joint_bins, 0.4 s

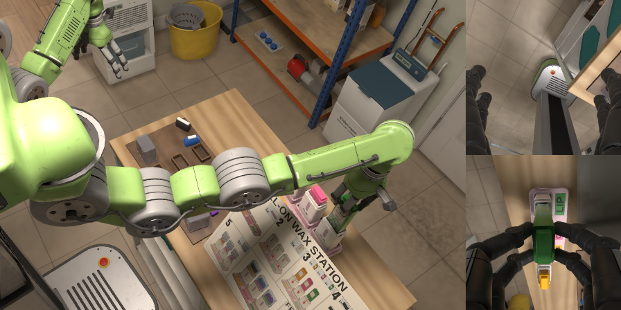R joints 25 45 43 17 130 133 -62, 617 -448 241, -1 0 -100, -98 21 1, 18, tips 19 -16 145, 18 18 146, -18 17 146, -18 -17 145. L joints 26 -38 93 62 110 159 -160, 392 347 195, 0 0 -100, 42 -91 0, 126, tips 18 74 147, 18 -74 147, -18 -74 147, -18 74 147. Torso joints 815. Base. Camera 14 -590 1133, 42 38 -82, 77 -63 10

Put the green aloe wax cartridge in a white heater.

128 121 112 141 140 110 140 7 128 128 128 128 128 128 128 128 128 128 128 128 128 128 128 128 128 128 128 255 128 128 128 128 128 128 128 128 128 128 128 128 128 128 128 128
